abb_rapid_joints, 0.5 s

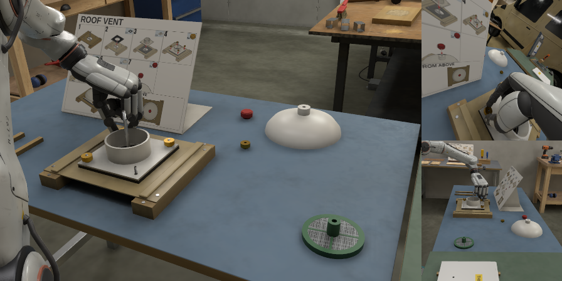R joints -39 34 79 -65 90 84, 638 288 70, 1 0 -100, 52 -86 0, 6, tips 15 45 177, 27 83 178, 9 63 98, -14 59 88, -31 58 80. Torso joints 416. Base. Camera -95 -347 526, 78 42 -47, 46 -89 -4
MoveAbsJ [-38.6,34.2,78.9,-64.7,90.2,83.6], vmax, fine, tool0;
g_MoveTo 6.4;
Set_thumb [14.8,45.5,177.0];
Set_index [27.0,83.0,178.4];
Set_middle [9.5,63.4,98.5];
Set_ring [-14.3,58.7,87.9];
Set_little [-30.7,57.6,79.5];
Set_torso [416.0];
Set_base [0.0,0.0,0.0];

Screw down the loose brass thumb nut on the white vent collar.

MoveAbsJ [-38.6,34.2,78.8,-64.7,90.2,83.5], vmax, fine, tool0;
g_MoveTo 13.7;
Set_thumb [21.2,40.3,176.7];
Set_index [23.4,88.7,177.9];
Set_middle [9.5,63.3,98.1];
Set_ring [-14.4,58.6,87.5];
Set_little [-30.8,57.7,78.8];
Set_base [0.1,0.1,0.0];
